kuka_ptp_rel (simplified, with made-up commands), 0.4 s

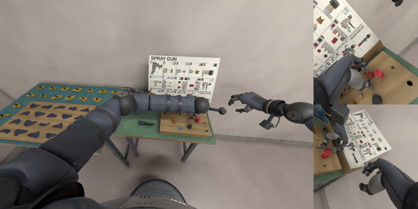R joints 52 85 -62 111 85 -24 -18, 546 -362 972, 41 1 -91, 72 61 33, 30, tips 15 24 125, 24 69 126, 6 69 125, -10 40 66, -22 39 59. L joints 75 -6 -93 77 39 -78 81, 539 -164 874, 0 0 -100, -99 14 0, 30, tips 15 -24 124, 24 -69 125, 7 -70 125, -10 -40 67, -21 -39 59. Torso joints 684. Base. Camera 128 9 1394, 67 8 -74, 12 -99 0

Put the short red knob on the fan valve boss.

R: PTP_REL {A1 0.00, A2 0.01, A3 0.00, A4 0.04, A5 -0.06, A6 0.00, A7 0.06}
R: GRIP(30.0)
L: PTP_REL {A1 -1.54, A2 -0.16, A3 -0.84, A4 -1.20, A5 -1.37, A6 1.39, A7 0.23}
L: GRIP(18.2)
L: SET_thumb({thumb_x -0.2, thumb_y -7.4, thumb_z 0.0})
L: SET_index({index_x 0.0, index_y 6.6, index_z 0.0})
L: SET_middle({middle_x 0.0, middle_y 7.3, middle_z 0.3})
